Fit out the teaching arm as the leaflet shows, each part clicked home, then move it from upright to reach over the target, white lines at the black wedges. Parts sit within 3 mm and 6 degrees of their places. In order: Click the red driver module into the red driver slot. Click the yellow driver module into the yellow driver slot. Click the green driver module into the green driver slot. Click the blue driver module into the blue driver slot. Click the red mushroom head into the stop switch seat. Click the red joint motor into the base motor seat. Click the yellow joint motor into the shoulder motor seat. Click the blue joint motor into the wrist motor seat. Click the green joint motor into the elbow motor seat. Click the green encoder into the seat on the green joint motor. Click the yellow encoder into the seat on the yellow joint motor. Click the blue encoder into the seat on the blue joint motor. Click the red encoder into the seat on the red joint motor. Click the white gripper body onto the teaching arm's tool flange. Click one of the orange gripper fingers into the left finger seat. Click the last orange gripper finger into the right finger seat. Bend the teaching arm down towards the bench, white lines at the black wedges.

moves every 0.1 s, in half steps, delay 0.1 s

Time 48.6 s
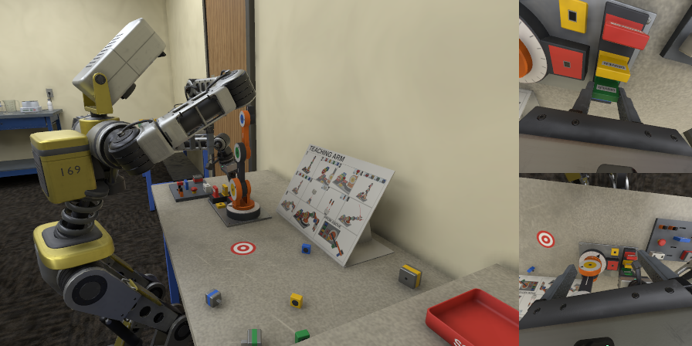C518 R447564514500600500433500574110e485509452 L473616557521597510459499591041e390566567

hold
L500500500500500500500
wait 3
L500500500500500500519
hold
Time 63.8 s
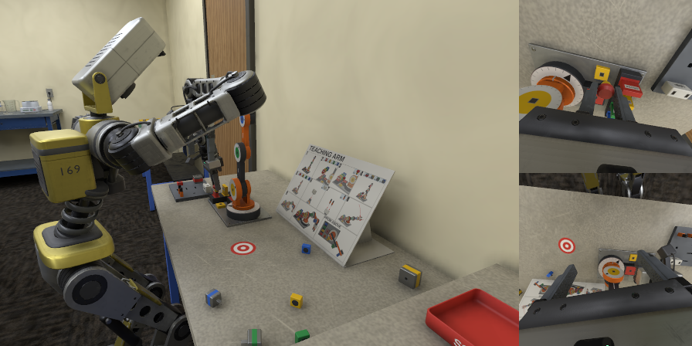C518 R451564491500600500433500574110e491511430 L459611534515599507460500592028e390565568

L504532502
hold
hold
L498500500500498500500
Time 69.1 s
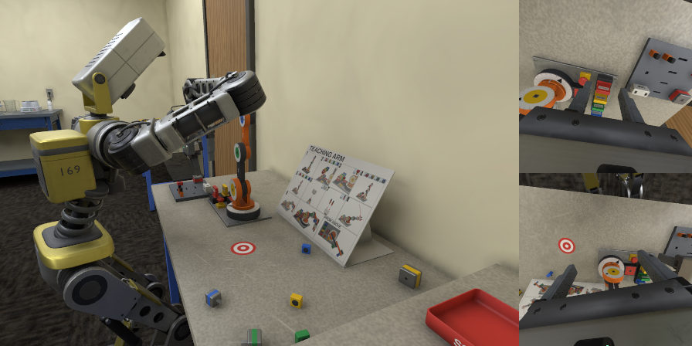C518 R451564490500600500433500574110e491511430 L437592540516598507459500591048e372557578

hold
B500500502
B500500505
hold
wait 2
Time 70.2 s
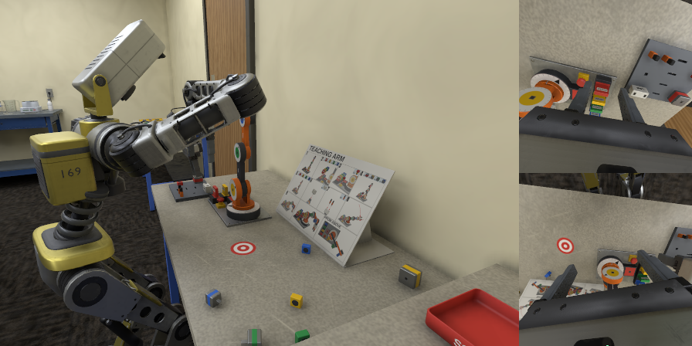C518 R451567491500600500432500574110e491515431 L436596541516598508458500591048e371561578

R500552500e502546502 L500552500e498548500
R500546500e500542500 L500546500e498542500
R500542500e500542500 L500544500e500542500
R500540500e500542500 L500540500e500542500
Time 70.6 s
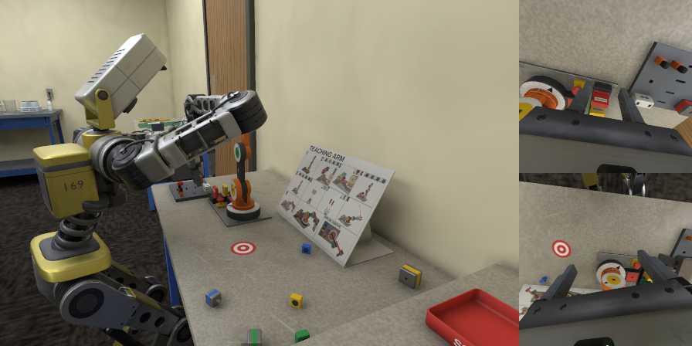C518 R451578491500600500432500574110e491525432 L436607541516598508458500591048e371571578

R500540500e500540500 L500540500e500540500
R500538500e500540500 L500538500e500538500
R500538500e500540500 L500540500e500540500
R500536500e498538500 L500536500e500538500
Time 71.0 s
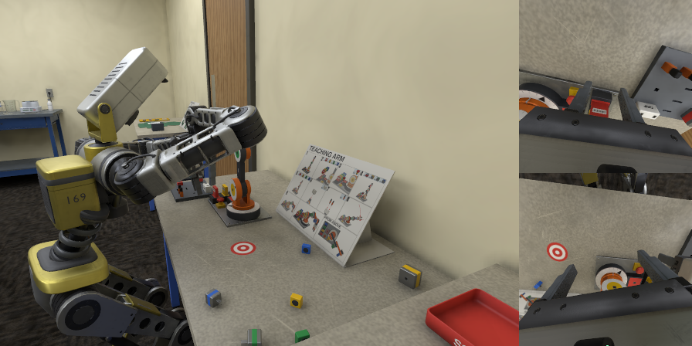C518 R451587491500600500432500574110e492534432 L436615541516598508458500591048e371580578

R500528500e498534498 L500526500e502534500
hold
L500502500
hold
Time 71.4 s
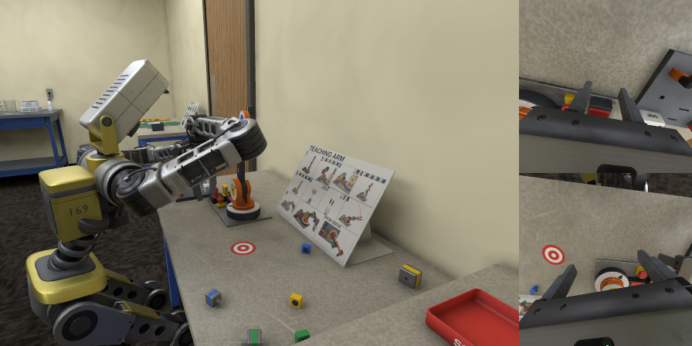C518 R451591491500600500432500574110e491538431 L436620541516598507458500591048e371584578

hold
hold
L495496515494470499512
L493490531488438497500
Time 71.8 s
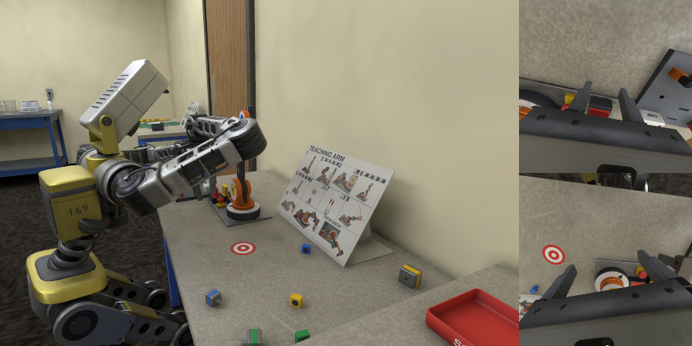C518 R451591491500600500432500574110e491538431 L436620541516598507456500590048e370584579

L492486539486426497500e473484511
L492486537484426498500e473474511
L494486537486424497500
L494488537486424499500
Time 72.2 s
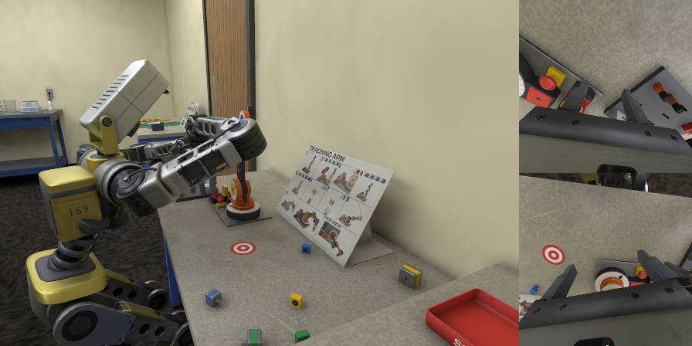C518 R451591491500600500432500574110e491538431 L434617549515599505416510553060e365581581

L492488537486426499500
L492486537486426499500
L492486537486426499500
L492488537486426499500
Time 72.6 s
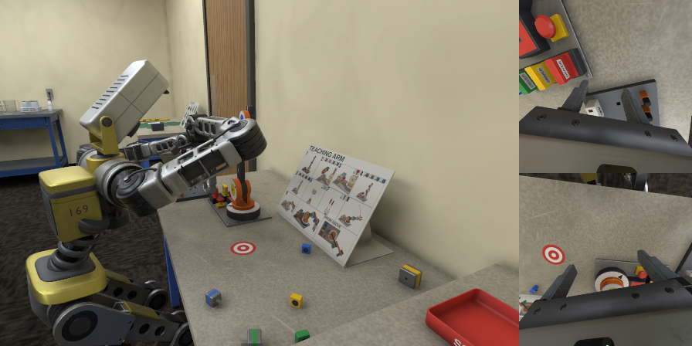C518 R451591491500600500432500574110e491538431 L432614557514599502401514499060e360581581

L492490537488426501500
L492490537488426501500
L494488537488426501500
L492490539488424503500
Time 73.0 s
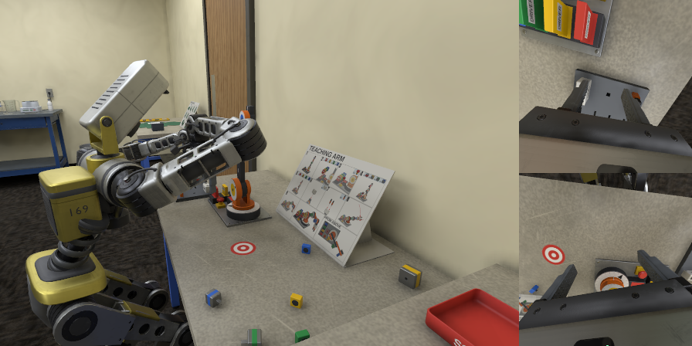C518 R451591491500600500432500574110e491538431 L431611565513599500417511446060e357580582

L492492539488424503500
L492492539488426503500
L492492539488426503500
L492494539488426503500e484480504
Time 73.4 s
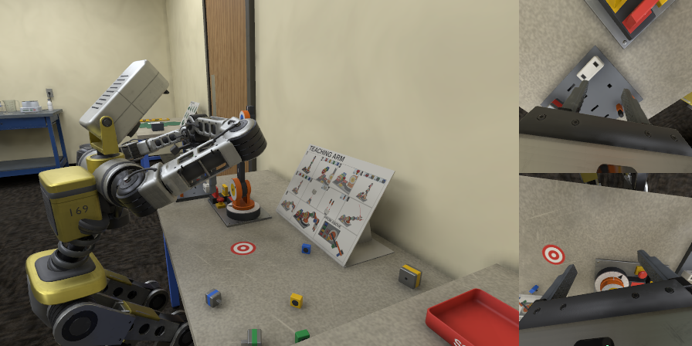C518 R451591491500600500432500574110e491538431 L429609573511599497458502409060e355579582

L492496537488426505500e488474503
L492494539490424505500
L492496539490424505500
L492498539490426505500
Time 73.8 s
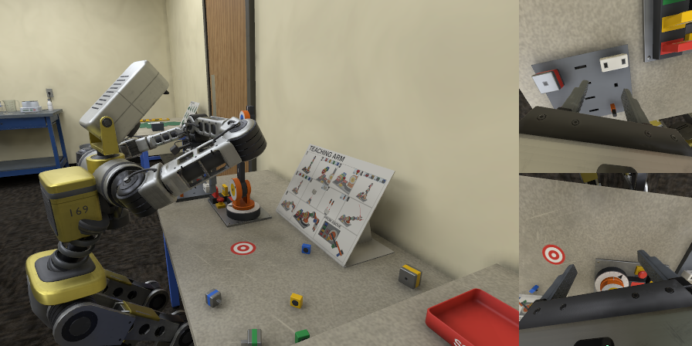C518 R451591491500600500432500574110e491538431 L427608581510599495513494401060e353576583

L492500539491426507500
L492500539491426507500
L492502539491426507500
L492502539491424509500
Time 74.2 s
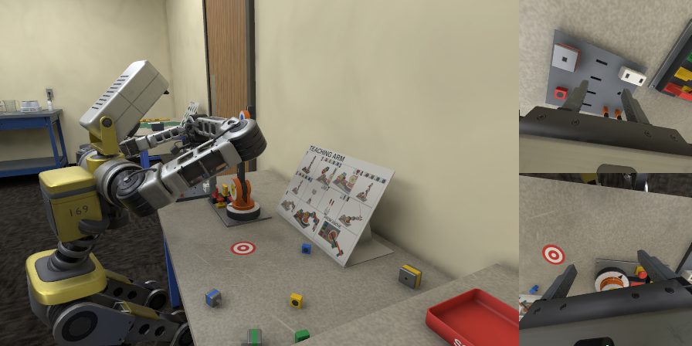C518 R451591491500600500432500574110e491538431 L425608590509599493564489424060e353576583

L492502539491424509500
L492502539491426509500
L492504539493426509500
L494504539493426509500
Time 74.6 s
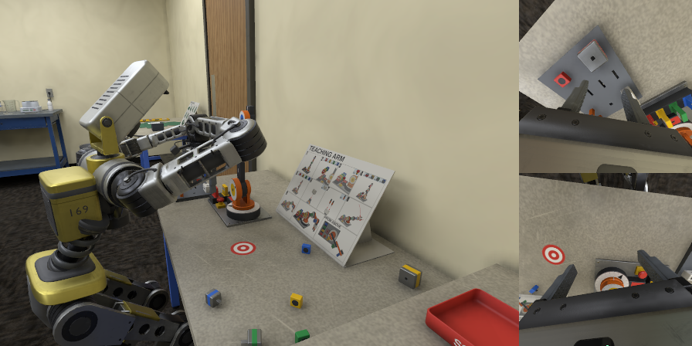C518 R451591491500600500432500574110e491538431 L423609598507599490595490471060e354575583

L494506539493426511500
L492508537493428511500
L493520533493438509500
L495528527495452507500
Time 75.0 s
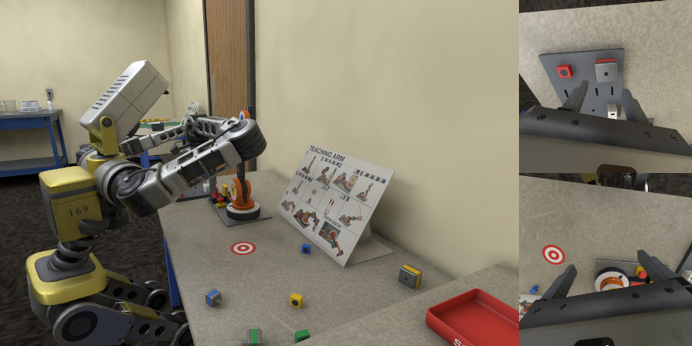C518 R451591491500600500432500574110e491538431 L422610606506599488597497524060e356575582

L497522514498474504500
hold
hold
L502522498500500500500
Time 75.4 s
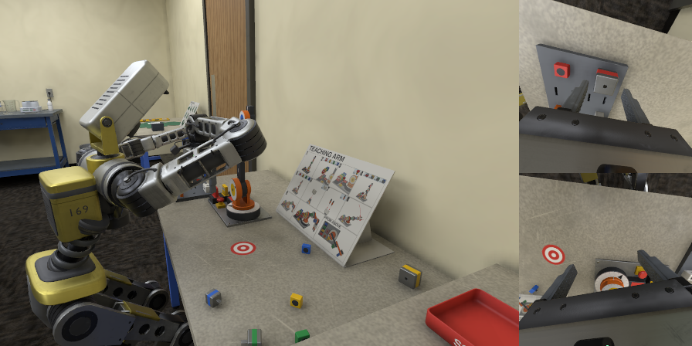C518 R451591491500600500432500574110e491538431 L421614609506599487591500540060e357576582

L502544496500498500500
L501546494
L501534494
L502520498
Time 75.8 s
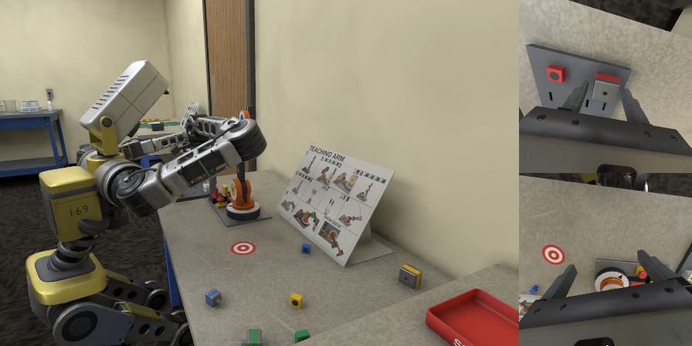C518 R451591491500600500432500574110e491539431 L422621608506599487591500541060e355580582

L500508500
hold
hold
L500500500500500500460
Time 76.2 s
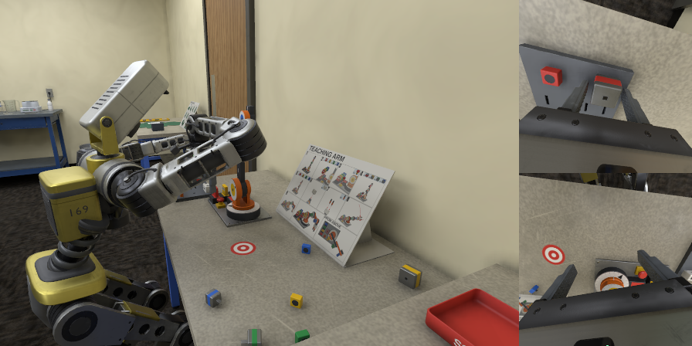C518 R451591491500600500432500574110e491539431 L422623608506599487591500541060e355580582

L500500500500500500460
L500500500500500500460
L500500500500500500490
L500500500500500500490
L500500500500500500490
L500496500
L500482500
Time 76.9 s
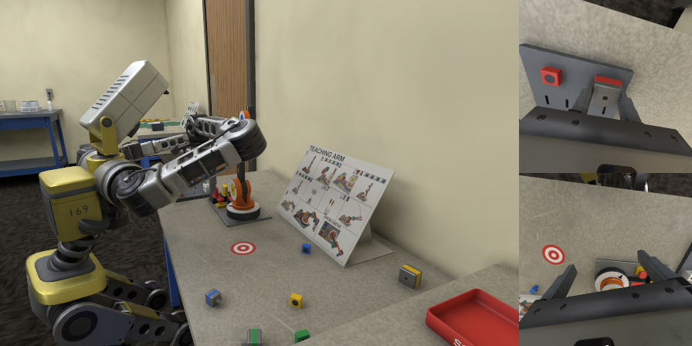C518 R451591491500600500432500574110e491539431 L422623608506599487591500541042e355580582

L502464500
L507444491
L514428481
L529414463e524458500
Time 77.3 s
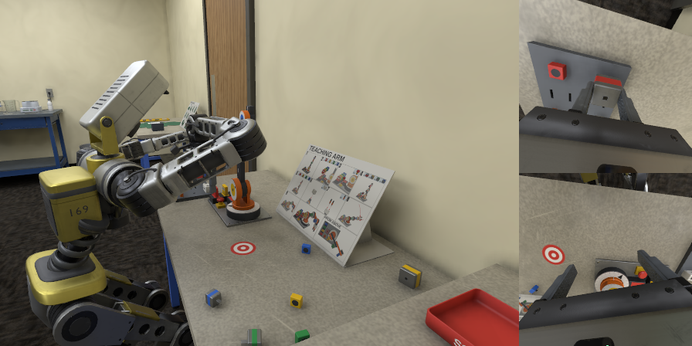C518 R451591491500600500432500574110e491539431 L423615607506599487591500541042e357576582

L543408444e530438495
L557422424e535436492
L567442409e543446488
L573464402e555466485
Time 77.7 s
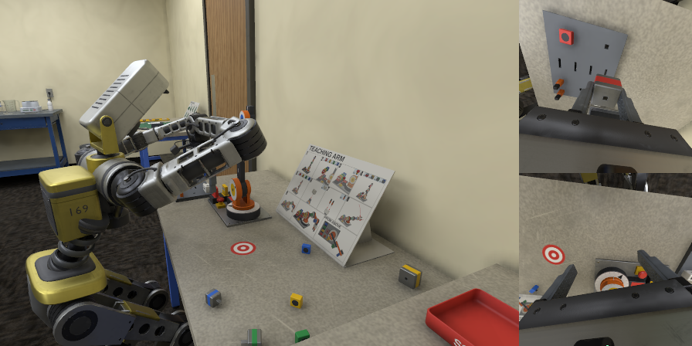C518 R451591491500600500432500574110e491538431 L433597593506599488591500541042e365564581

L577476400e560478480
L578484398e568486475
L576488396498502500500
L576490398
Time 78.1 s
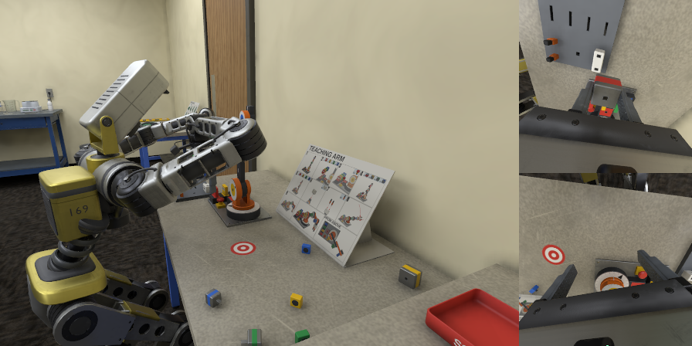C518 R451591491500600500432500574110e491538431 L449593572505599488591500541042e380560575

L576498398
L577516400
L571536407
L559560422
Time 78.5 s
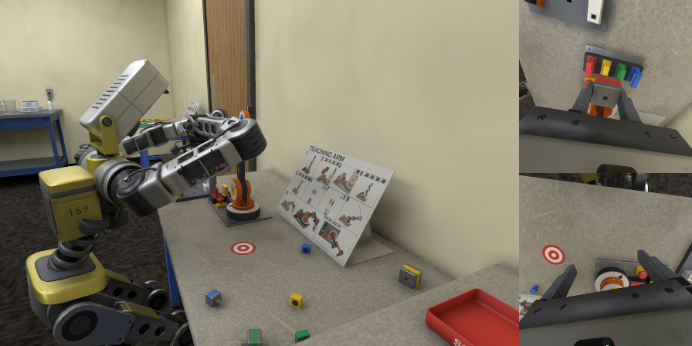C518 R451591491500600500432500574110e491538431 L466595550505599487591501540042e396560565

L544576441
L527574465
L513558485
L504532496
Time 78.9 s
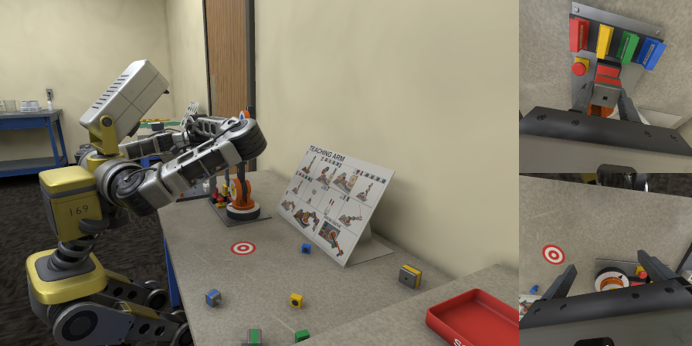C518 R451591491500600500432500574110e491538431 L474609539505599487591501540042e402567561

hold
hold
L498498500
hold
hold
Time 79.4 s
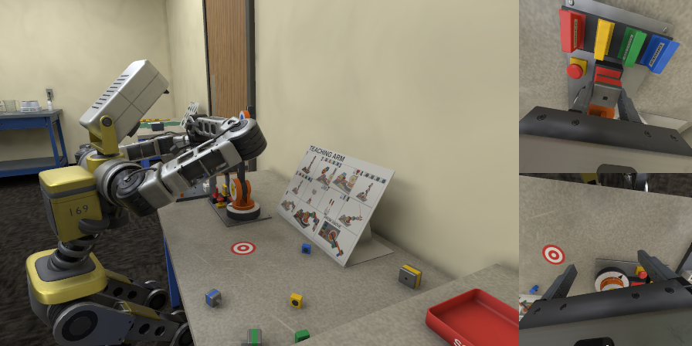C518 R451591491500600500432500574110e491538431 L474612539505599487591500540042e401568561

L500502500
L500508500
L500512500
L500510500
L500510500
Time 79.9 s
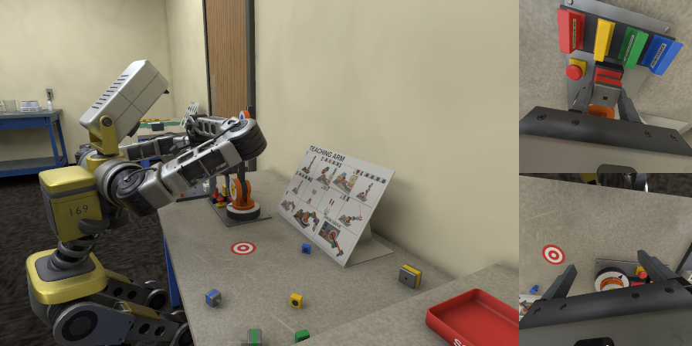C518 R451591491500600500432500574110e491538431 L474614539505599487591500540042e401569562

L500510500
L500510500
L500510500
L498510500
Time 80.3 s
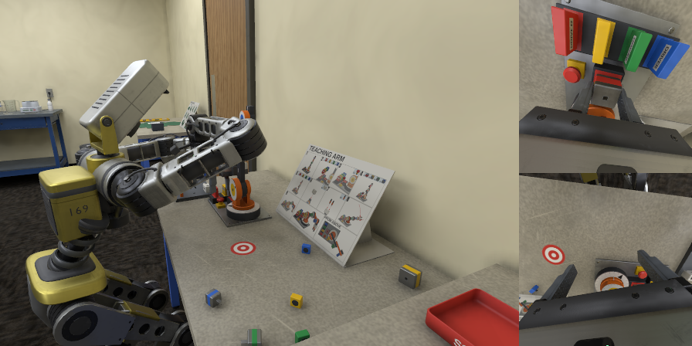C518 R451591491500600500432500574110e491538431 L474617538505599487591500540042e401570562

L498508500502500502500
L498512500
L496516500
L496520500
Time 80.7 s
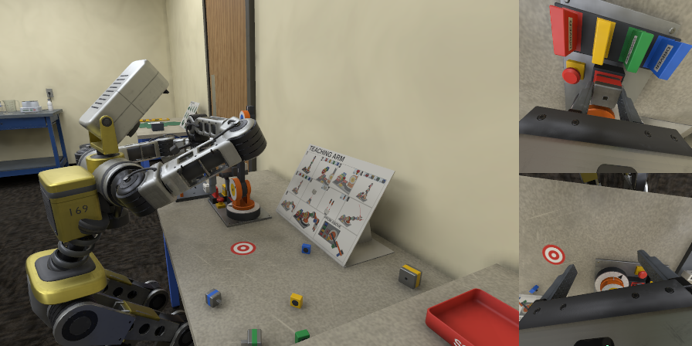C518 R451591491500600500432500574110e491538431 L474617538506599488591500540042e401570562

L496524500498500504500
L496528500
L494528501
hold
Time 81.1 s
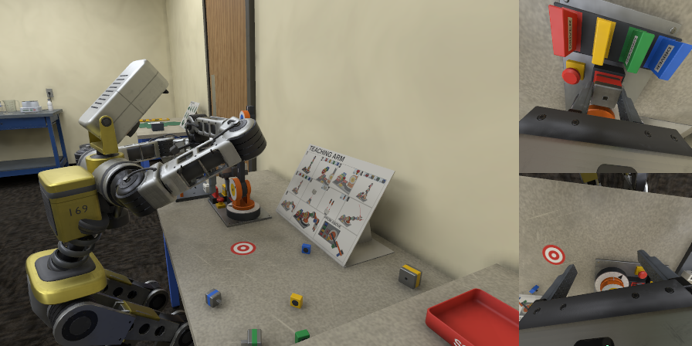C518 R450591491500600500432500574110e491538431 L474617538506599488592500540042e401570562

L494530501
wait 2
L498510500500500502500
L500494500500500500500
L500492500
hold
L500490500
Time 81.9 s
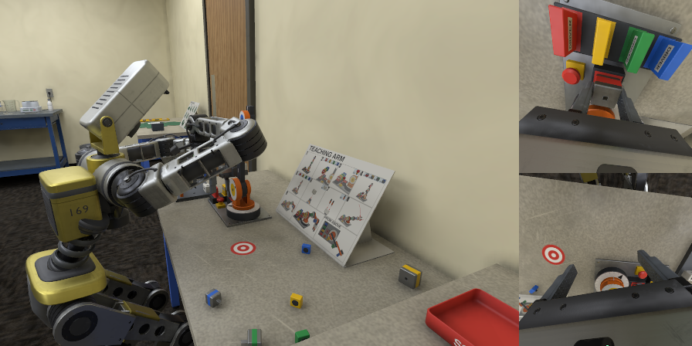C518 R451591491500600500432500574110e491538431 L474617538506599488592500540042e401570562

hold
L500498500
hold
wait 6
R500500500500500500462 L500498500500500500518
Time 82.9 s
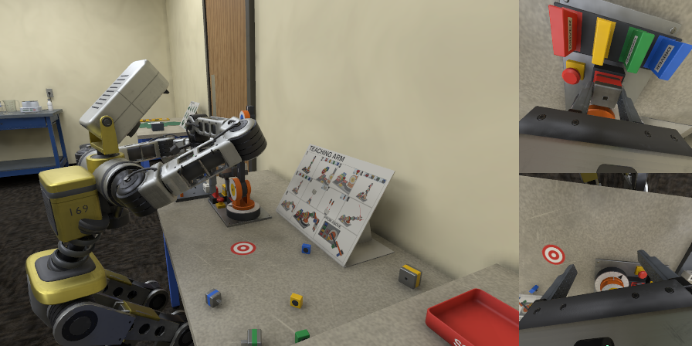C518 R451591491500600500432500574110e491538431 L474617538506599488592500540042e401570562

L500500500
hold
hold
hold
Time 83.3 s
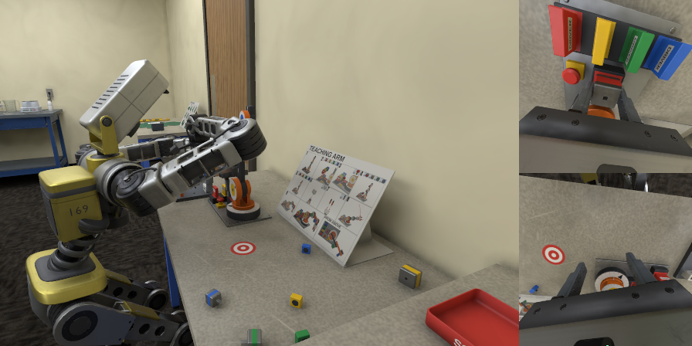C518 R451591491500600500432500574072e491538431 L474617538506599488592500540059e401570562

hold
hold
R517502490502512498500 L498482504502500498500
R546506475505530493500 L495452511506500495500
R572512459509548489500 L490436521515500486500
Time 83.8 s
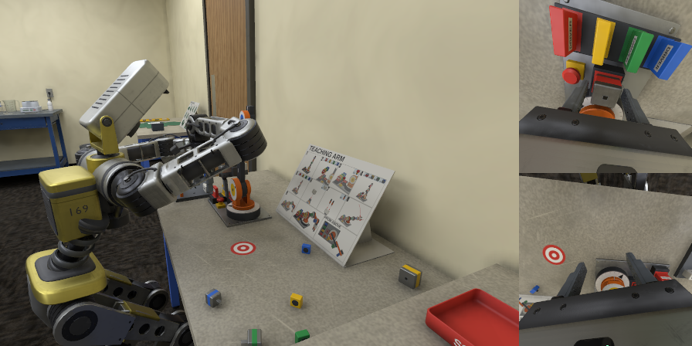C518 R453592490501600501437500578072e492539427 L474614539507599488591498540060e400568563

R589514449513560489500 L483436532528498477500
R597514444515566488500e497536392 L480440540535496472500
R599514442517566488500e490542395 L478442542537496472500
R601514444519566490500e484552399 L476444545537496472500
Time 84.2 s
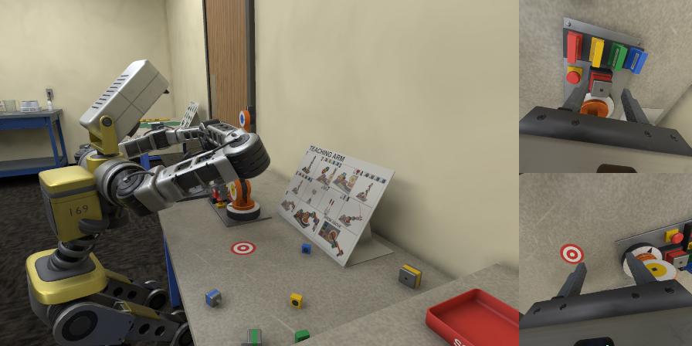C518 R473595479511599508477494597072e492548404 L470601546524597510588474539060e391559569

R601514444519566492500e479556406 L476442545539498470500
R601514442521566492500e471558414 L474442545539498472500
R601514444523566494500e466556419 L474444543536496474500
R601514444528566495500 L483458530526496481500
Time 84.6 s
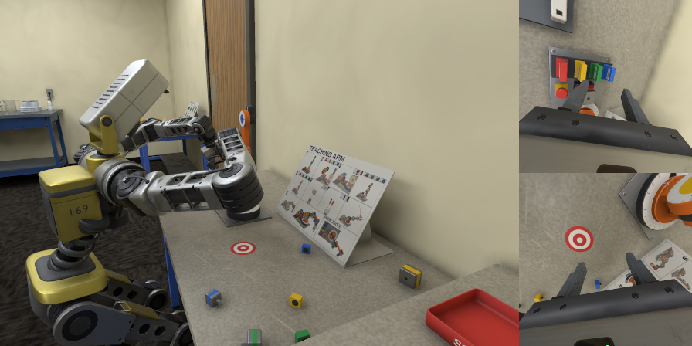C518 R494598466522596515524479595072e486560385 L465588556543583536579446529060e380552574

R601512444528564495500 L493482513
R603514442530562497500 L498498504
R603512444532562497500 L500502502500500500500
R601512444534562499500
